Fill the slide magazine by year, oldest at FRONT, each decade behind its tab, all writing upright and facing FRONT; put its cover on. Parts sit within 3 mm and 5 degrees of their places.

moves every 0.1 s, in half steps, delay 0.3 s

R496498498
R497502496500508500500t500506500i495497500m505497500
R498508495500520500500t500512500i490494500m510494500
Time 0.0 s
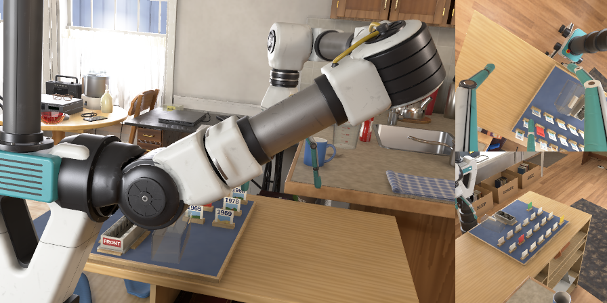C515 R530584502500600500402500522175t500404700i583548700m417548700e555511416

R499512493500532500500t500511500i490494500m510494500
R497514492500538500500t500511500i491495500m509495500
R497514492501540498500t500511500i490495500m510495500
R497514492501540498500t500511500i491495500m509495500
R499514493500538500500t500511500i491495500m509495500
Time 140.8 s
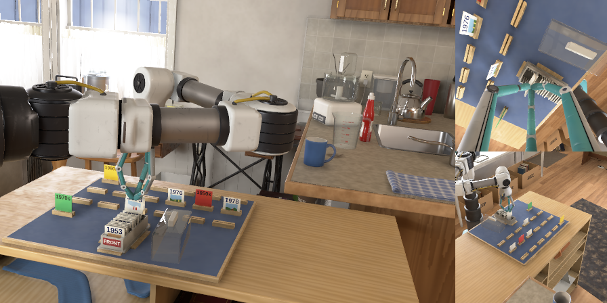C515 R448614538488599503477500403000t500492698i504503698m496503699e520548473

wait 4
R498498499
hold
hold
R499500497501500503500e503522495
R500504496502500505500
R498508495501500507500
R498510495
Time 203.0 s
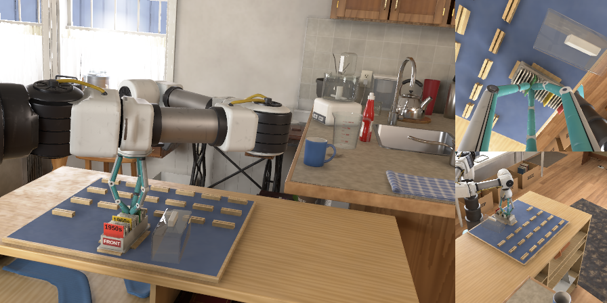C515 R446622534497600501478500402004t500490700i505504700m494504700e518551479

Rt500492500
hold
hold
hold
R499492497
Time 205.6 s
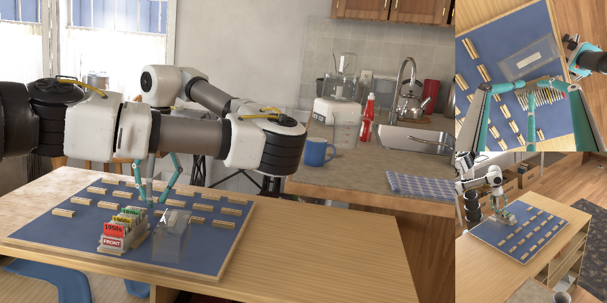C515 R462612526498600501409499458030t500478699i518511699m481511699e523555462

R527494483501548498500
R531500480500548500500
R533504479500542500500
R531512480500528500500e502510456
R523516485
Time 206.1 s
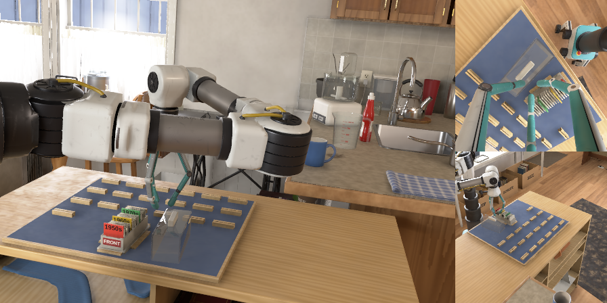C515 R468611523500600501400500495030t500478699i518511699m481511699e524552453

R514514491
R505508496
hold
hold
hold
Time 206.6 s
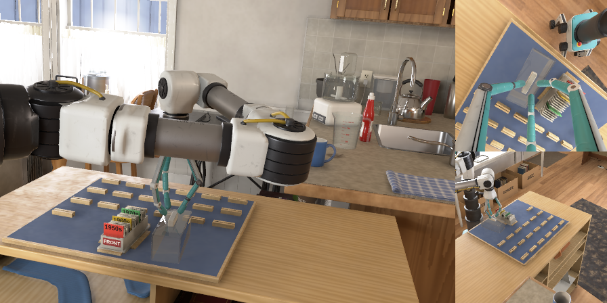C515 R473614520499600501401499511030t500478699i518511699m481511699e524554447

R496510498498498499500t500502500i499499500m501499500
R496522498498496499500t500505500i497498500m504498500
R496526498498496499500m504498500
R496522498t500504500i497498500m504498500
R496512498t500499500i497498500m504497500
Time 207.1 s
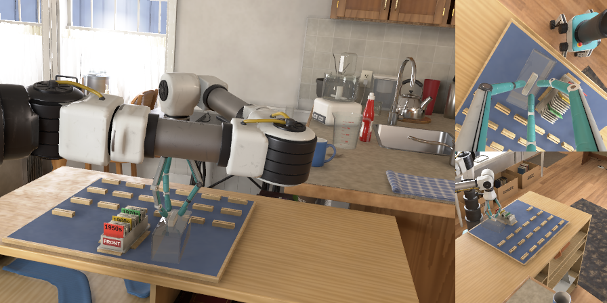C515 R473616520500600500400500510027t500481699i517510699m483510699e524553447

Rt500499500i497498500m504497500
Ri497498500m504497500
Ri497498500m504497500
Ri497498500m499500500
Ri496498500
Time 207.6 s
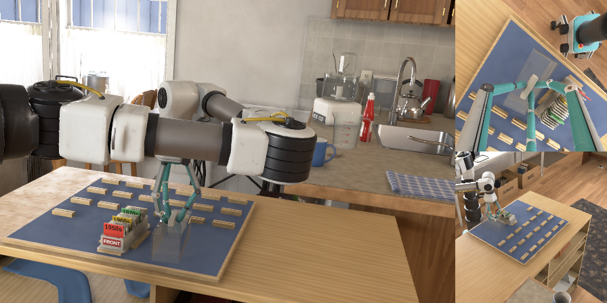C515 R473619520500600500400500509017t500481700i512507699m489506700e524553447

Ri496498500
Ri496497500
Ri496496500
Ri495496500
Ri495496499
Rt500502499i497497498m502499499
Rt500511497i487491494m513493495
Rt500520493i477485487m524486489
Rt500526490i472481483m526484486
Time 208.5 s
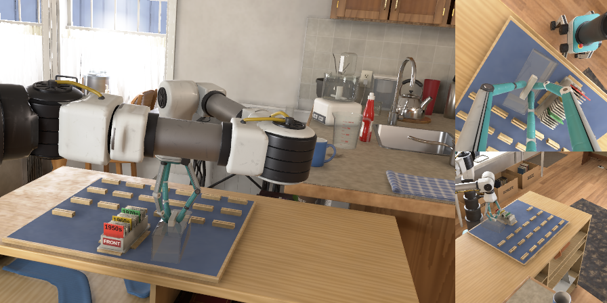C515 R473619519500600500400500509015t500481700i507505700m488507700e524553447

R498494499m523484488
R498476499i474480485
R496454498
R491424500
R479402505500502500500e500450525
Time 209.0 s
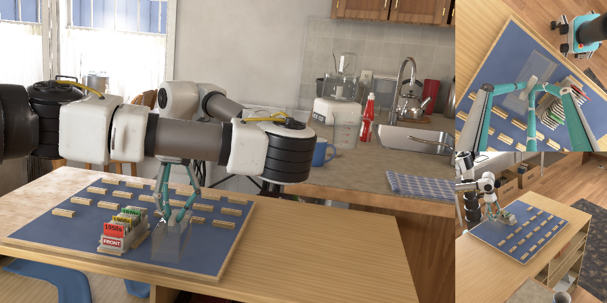C515 R473619520500600500400500509006t500484698i502505698m494505697e524553447

R451402513500508500500i476479485m523484488e499442554
R422418520498514499500e494448585
R395448529500518500500e484472613
R384474532500520500500e477488623
R389490530500516500500
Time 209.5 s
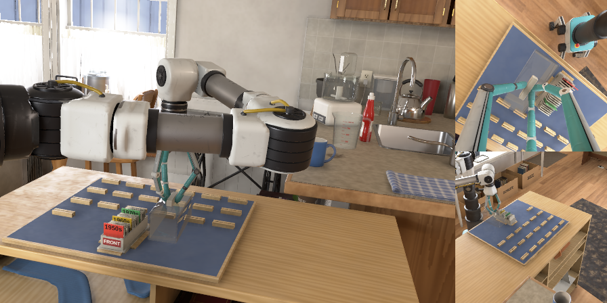C515 R469603521500600500401500511006t500484698i502504698m494504697e524545455

R403498526500510500500i477478485m522483488
R428504517
R452510509
R476510503
R489506499i477477485
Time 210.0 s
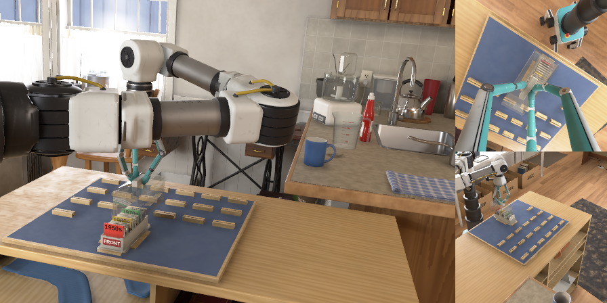C515 R449599526500600500402500522006t500483698i502504698m494504697e519543476

R496502498
hold
Ri478476485
hold
hold
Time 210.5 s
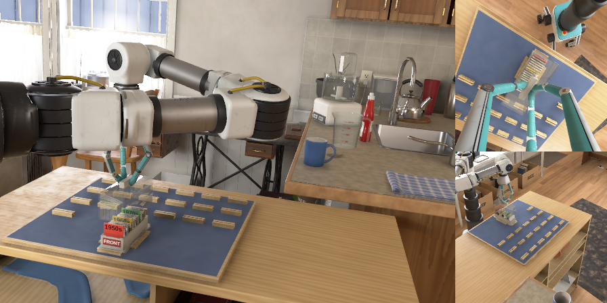C515 R443601528500600500403500522006t500483699i502504698m494504697e517543482

hold
Ri478476485m521484489
R498496495
hold
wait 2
Ri479475485m520484489
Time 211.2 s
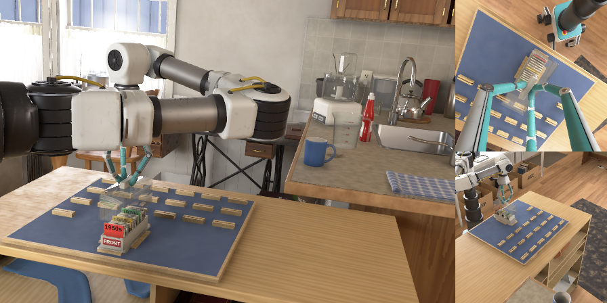C515 R443601528500600500403500522006t500483699i502504698m494504697e517543482

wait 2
R497500496500496500500
R497504494500494500500t500526490m519484490
R497514494500494500500
R498522495
R497530496
R499534497
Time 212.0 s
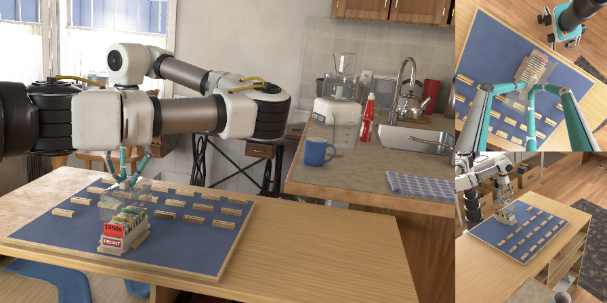C515 R443602528500600500402500520006t500483699i502503698m494503697e517543481

R499532497i480475485m518485490
R499526497
R499522497
R499520497
R499524497
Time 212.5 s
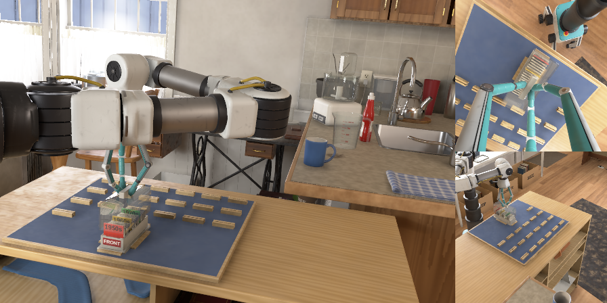C515 R443608527500600500402500519006t500482699i502503698m494503697e518543481

R500530496i481474485m517485491
R497530496
R499526497
R497518496
R499510497
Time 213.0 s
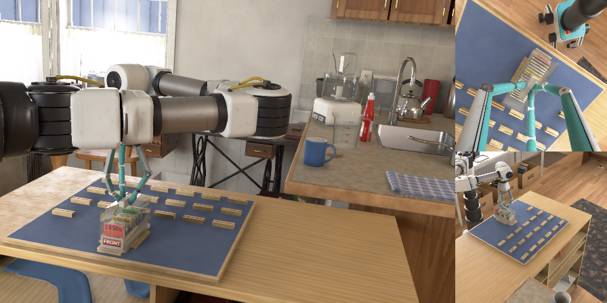C515 R443614527500600500402500519006t500482699i502503698m494503697e518543480

R499504497
hold
hold
Rt500520493i486480490m512489494
Rt500507498i495493497m504496498
